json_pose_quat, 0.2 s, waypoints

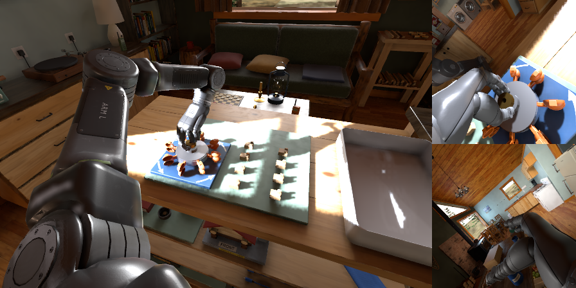R 362 -352 601, 100 3 -9, 5 -97 23, 96, tips 15 -12 123, 21 106 124, 4 106 125, -13 107 122, -28 104 102. L 358 545 89, 0 1 -100, 98 20 0, 26, tips 16 -28 125, 24 -68 126, 6 -70 126, -10 -43 56, -22 -42 51. Base. Head 49 38. Camera 74 67 533, 49 59 -64, 75 -66 -4
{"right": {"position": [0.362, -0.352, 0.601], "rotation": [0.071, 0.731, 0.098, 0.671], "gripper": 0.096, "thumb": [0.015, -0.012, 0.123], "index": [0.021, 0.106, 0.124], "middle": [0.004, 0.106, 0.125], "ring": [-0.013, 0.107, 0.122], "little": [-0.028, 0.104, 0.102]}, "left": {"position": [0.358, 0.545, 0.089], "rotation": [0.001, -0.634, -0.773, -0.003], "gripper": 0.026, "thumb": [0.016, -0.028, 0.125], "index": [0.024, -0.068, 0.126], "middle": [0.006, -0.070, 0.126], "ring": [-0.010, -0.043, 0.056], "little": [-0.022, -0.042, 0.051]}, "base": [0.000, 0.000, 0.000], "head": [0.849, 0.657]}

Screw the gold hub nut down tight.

{"right": {"position": [0.362, -0.353, 0.601], "rotation": [0.070, 0.731, 0.098, 0.671]}, "left": {"position": [0.359, 0.544, 0.090], "rotation": [0.000, -0.634, -0.773, -0.003], "gripper": 0.012, "thumb": [0.011, -0.040, 0.121], "index": [0.023, -0.059, 0.124], "middle": [0.006, -0.063, 0.124]}, "base": [0.000, 0.000, 0.001], "head": [0.847, 0.657]}
